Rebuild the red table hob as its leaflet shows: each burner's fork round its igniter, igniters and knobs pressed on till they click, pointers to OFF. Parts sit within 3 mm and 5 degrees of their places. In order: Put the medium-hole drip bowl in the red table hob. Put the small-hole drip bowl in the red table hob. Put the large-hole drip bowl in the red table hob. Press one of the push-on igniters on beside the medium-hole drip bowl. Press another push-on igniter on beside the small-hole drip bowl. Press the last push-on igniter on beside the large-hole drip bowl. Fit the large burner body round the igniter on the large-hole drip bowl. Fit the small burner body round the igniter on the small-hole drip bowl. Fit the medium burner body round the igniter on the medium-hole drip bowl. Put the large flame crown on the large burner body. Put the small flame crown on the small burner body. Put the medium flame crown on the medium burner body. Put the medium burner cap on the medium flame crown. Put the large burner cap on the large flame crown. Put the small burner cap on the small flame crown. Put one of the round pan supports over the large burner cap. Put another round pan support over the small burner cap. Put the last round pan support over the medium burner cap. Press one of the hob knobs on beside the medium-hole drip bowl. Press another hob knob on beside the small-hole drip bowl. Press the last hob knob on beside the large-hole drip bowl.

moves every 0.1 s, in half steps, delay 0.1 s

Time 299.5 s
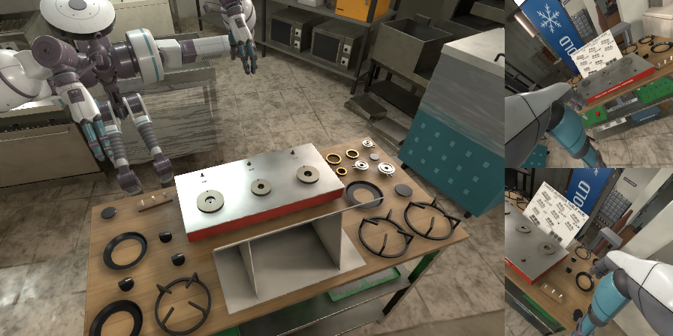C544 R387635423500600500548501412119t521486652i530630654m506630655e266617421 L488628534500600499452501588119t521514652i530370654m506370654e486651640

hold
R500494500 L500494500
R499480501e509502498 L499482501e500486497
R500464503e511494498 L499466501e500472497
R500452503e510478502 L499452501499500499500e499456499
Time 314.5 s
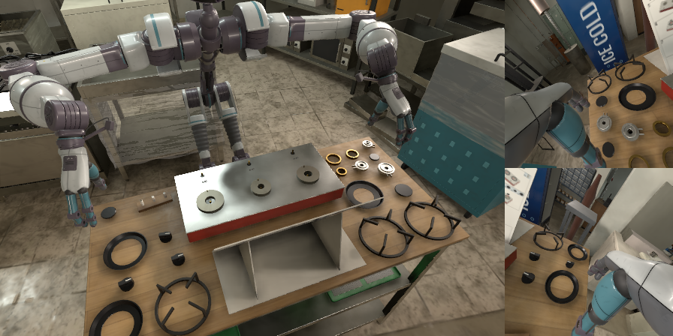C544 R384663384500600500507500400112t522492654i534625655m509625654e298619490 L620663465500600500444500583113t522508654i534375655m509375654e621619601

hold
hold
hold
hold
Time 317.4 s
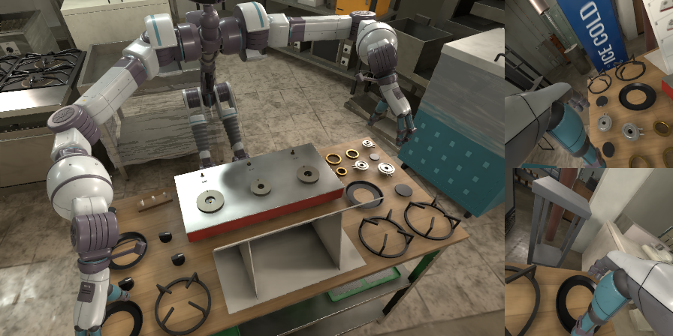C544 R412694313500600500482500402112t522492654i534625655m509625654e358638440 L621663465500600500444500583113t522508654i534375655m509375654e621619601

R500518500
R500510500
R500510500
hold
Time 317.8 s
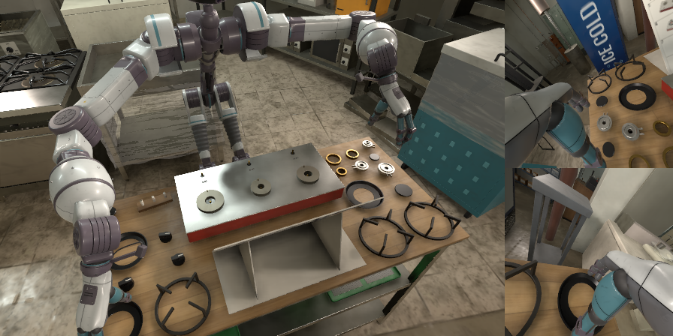C544 R412696313500600500482500402114t521491653i534625655m509625654e358638440 L621663465500600500444500583113t522508654i534375655m509375654e621619601

Rt500501500i500499500m500499500
Ri500498500m500498500
Rt500505500i500495500m500495500
Rt500508500i500491500m500491500
Rt500511500i500489500m500489500
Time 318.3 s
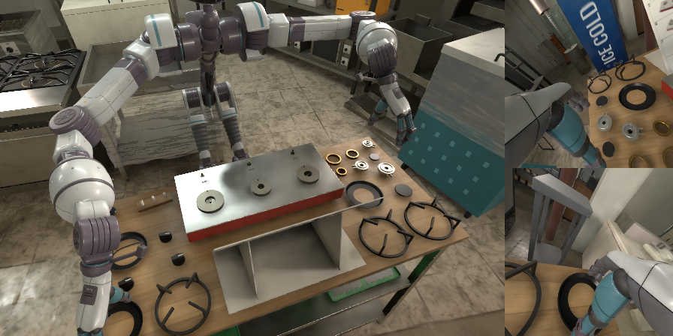C544 R412697313500600500482500402111t521491653i534623654m509623654e358638440 L621663465500600500444500583113t522508654i534375655m509375654e621619601

Rt500507500i500494500m500494500
R500510500500500500500t500507500i500496500m500499500
Rt500506501m500497501
Rt501511502i500495501m500495501
Rt501515502i500492501m500492501
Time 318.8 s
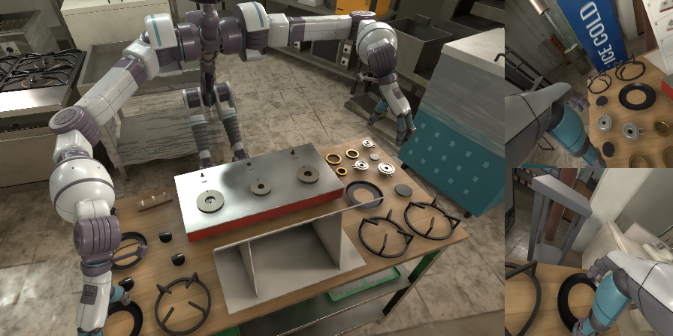C544 R412696313500600499481500402100t521498653i534616654m509620654e358638440 L621663465500600500444500583113t522508654i534375655m509375654e621619601

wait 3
R500498500
R501484501
R505460506
R512438516
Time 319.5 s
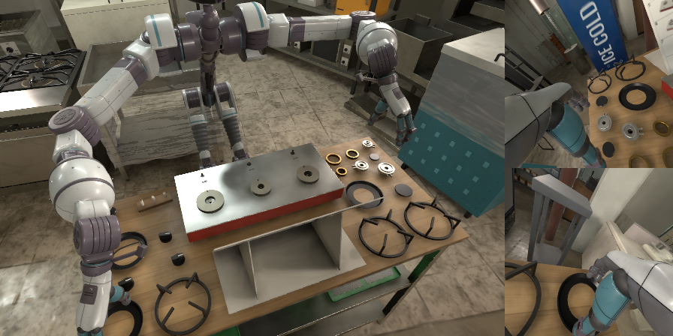C544 R412695313500600500481500402099t521498653i534615654m509620654e357637440 L621663465500600500444500583113t522508654i534375655m509375654e621619601

R527424538
R543422558
R555428572
R562440576503500500500
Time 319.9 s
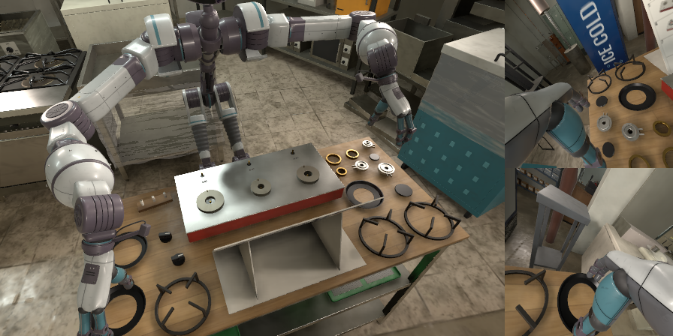C544 R419679322500600499481499402099t521498653i534615654m509620655e351632441 L621663465500600500444500583113t522508654i534375655m509375654e621619601

R568452579
R572456581
R573462582504500499500
R576466582
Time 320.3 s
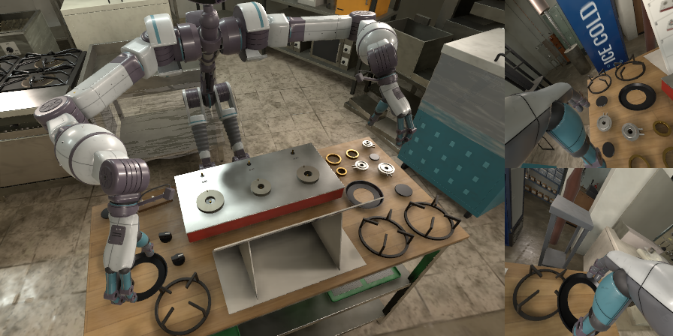C544 R433669339500600499481499402099t521498653i534615654m509620655e350629442 L621663465500600500444500583113t522508654i534375655m509375654e621619601

R579470582
R582472583504500502500
R583476581
R585478580
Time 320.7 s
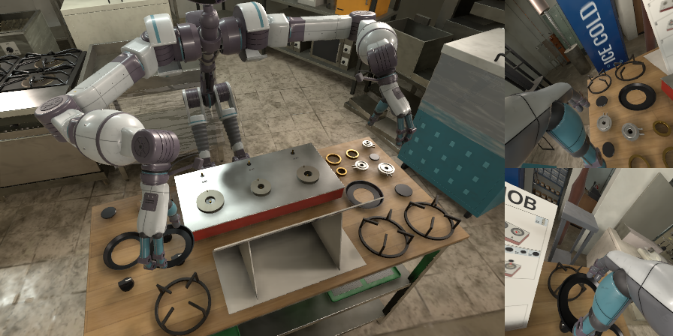C544 R449663357500600500481500402099t521498653i534615654m509620655e355628440 L621663465500600500444500583113t522508654i534375655m509375654e621619601

R585482580504500499500
R586482578
R588486577
R590488577504500502500
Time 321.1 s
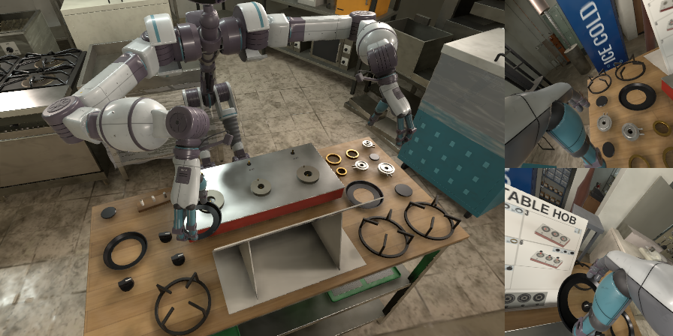C544 R466659373501600501481502402099t521498653i534615654m509620655e364627436 L621663465500600500444500583113t522508654i534375655m509375654e621619601

R592490576
R592490573e569472480
R593492574503498500500e570440482
R592492573e570430484
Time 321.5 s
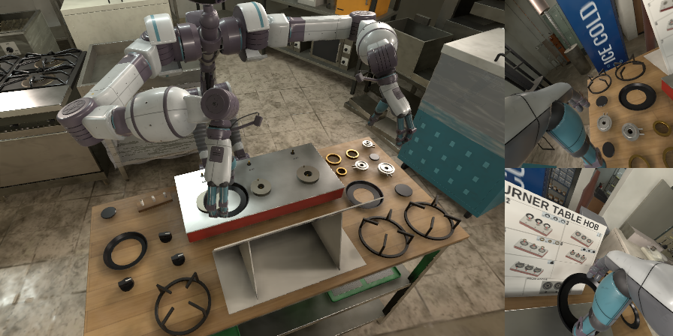C544 R485657389501600503481503402099t521498653i534615654m509620655e379621431 L621663465500600500444500583113t522508654i534375655m509375654e621619601

R593496572503500500500e576430487
R595500567e582424492
R596502566504500499500e588442495
R595504565e589450499
